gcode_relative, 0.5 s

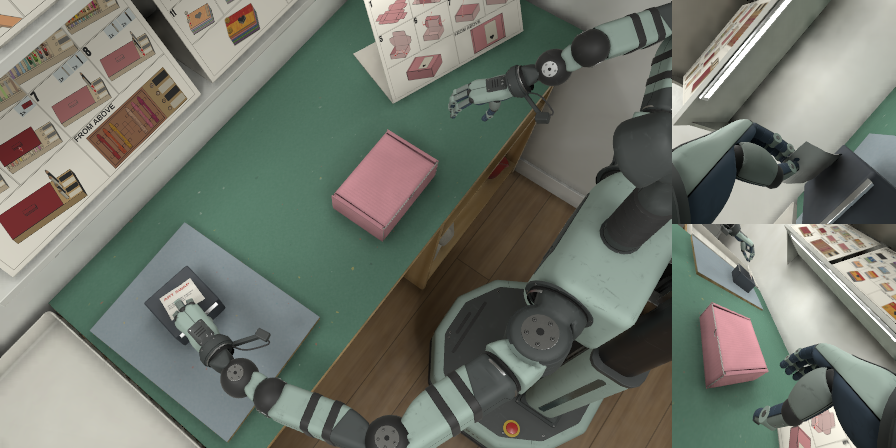R 417 -171 996, 22 15 -96, 79 56 27, 60, tips 13 3 105, 17 75 105, 4 75 106, -10 76 102. L 647 506 959, 70 -13 -70, -69 12 -71, 0, tips 12 -33 103, 20 -40 104, 5 -43 104, -9 -35 47. Base. Camera 174 569 2119, 27 -30 -92, -81 -59 -4

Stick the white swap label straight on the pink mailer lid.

T1 G91 G1 X-0.3 Y0.0 Z0.1 A0.0 B0.0 C0.0 S60.3
T2 G91 G1 X-11.1 Y1.9 Z49.4
T2 M100 (ring) -0.3 -1.3 -1.2
